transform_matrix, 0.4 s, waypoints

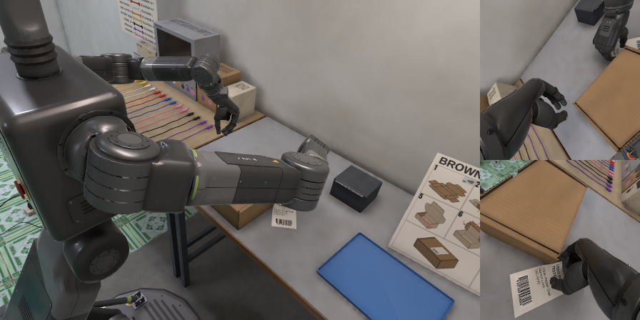R 518 -149 822, -16 -24 -96, 4 97 -25, 23, tips 15 21 124, 15 74 126, 6 43 74, -10 40 66, -21 39 60. L 483 100 974, -25 7 -97, -94 24 26, 8, tips 15 -35 124, 24 -58 125, 6 -58 125, -10 -41 66, -21 -39 60. Base. Camera -112 -578 1555, 56 55 -61, 73 -68 6
right matrix: -0.986 0.036 -0.163 0.518 0.075 0.968 -0.241 -0.149 0.149 -0.250 -0.957 0.822; gripper: 0.023; thumb: 0.015 0.021 0.124; index: 0.015 0.074 0.126; middle: 0.006 0.043 0.074; ring: -0.010 0.040 0.066; little: -0.021 0.039 0.060
left matrix: -0.255 -0.935 -0.246 0.483 -0.967 0.245 0.070 0.100 -0.005 0.256 -0.967 0.974; gripper: 0.008; thumb: 0.015 -0.035 0.124; index: 0.024 -0.058 0.125; middle: 0.006 -0.058 0.125; ring: -0.010 -0.041 0.066; little: -0.021 -0.039 0.060
base: 0.000 0.000 0.000

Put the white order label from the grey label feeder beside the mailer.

right matrix: -0.987 0.011 -0.158 0.518 0.052 0.964 -0.259 -0.153 0.150 -0.264 -0.953 0.820; gripper: 0.021; index: 0.016 0.071 0.126; middle: 0.006 0.044 0.074
left matrix: -0.254 -0.935 -0.247 0.483 -0.967 0.245 0.070 0.100 -0.005 0.256 -0.967 0.973; index: 0.024 -0.059 0.125; ring: -0.010 -0.041 0.067
